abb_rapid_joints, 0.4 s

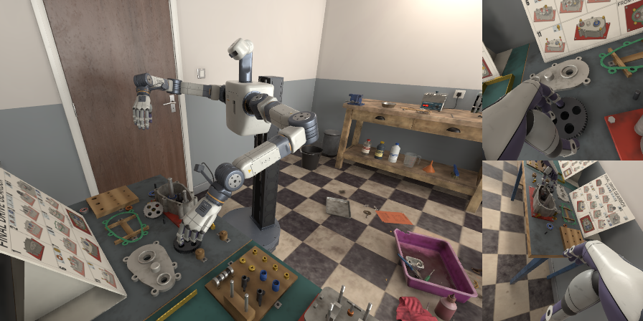R joints 97 33 -83 88 107 -66 -20, 569 -42 1073, 0 -1 -100, 27 96 -1, 96, tips 15 -12 123, 21 106 124, 4 106 125, -13 107 122, -28 104 102. L joints 59 88 -77 83 88 -31 34, 526 605 877, 16 -27 -95, -85 -52 0, 41, tips 15 -8 124, 15 -85 126, 7 -44 74, -10 -41 66, -21 -39 60. Torso joints 669. Base. Camera 621 1167 1379, -39 -82 -41, -91 42 1
T_ROB_R: MoveAbsJ [96.8,33.3,-83.2,88.5,107.3,-65.8,-19.8], vmax, fine, tool0;
T_ROB_R: g_MoveTo 96.0;
T_ROB_R: Set_thumb [15.0,-12.1,123.1];
T_ROB_R: Set_index [21.1,105.7,124.2];
T_ROB_R: Set_middle [4.0,106.4,125.3];
T_ROB_R: Set_ring [-12.5,106.7,121.6];
T_ROB_R: Set_little [-28.1,104.4,102.2];
T_ROB_L: MoveAbsJ [58.5,88.2,-76.9,82.7,87.9,-31.2,34.0], vmax, fine, tool0;
T_ROB_L: g_MoveTo 41.3;
T_ROB_L: Set_thumb [15.5,-8.0,124.4];
T_ROB_L: Set_index [15.2,-85.0,125.8];
T_ROB_L: Set_middle [6.5,-43.7,73.8];
T_ROB_L: Set_ring [-9.7,-40.6,66.5];
T_ROB_L: Set_little [-21.1,-38.7,59.9];
Set_torso [669.4];
Set_base [0.0,0.0,0.0];

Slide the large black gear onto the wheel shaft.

T_ROB_R: MoveAbsJ [96.8,33.2,-83.2,88.4,107.3,-65.9,-19.9], vmax, fine, tool0;
T_ROB_R: Set_thumb [14.9,-12.0,123.1];
T_ROB_R: Set_index [21.1,105.6,124.3];
T_ROB_R: Set_ring [-12.6,106.7,121.6];
T_ROB_R: Set_little [-28.2,104.3,102.2];
T_ROB_L: MoveAbsJ [57.2,87.5,-77.7,82.0,88.0,-29.0,34.0], vmax, fine, tool0;
T_ROB_L: g_MoveTo 41.4;
T_ROB_L: Set_thumb [15.4,-8.1,124.4];
T_ROB_L: Set_index [15.3,-85.2,125.8];
T_ROB_L: Set_middle [6.5,-43.7,73.9];
T_ROB_L: Set_little [-20.9,-38.6,59.9];
Set_base [-0.1,0.1,0.0];
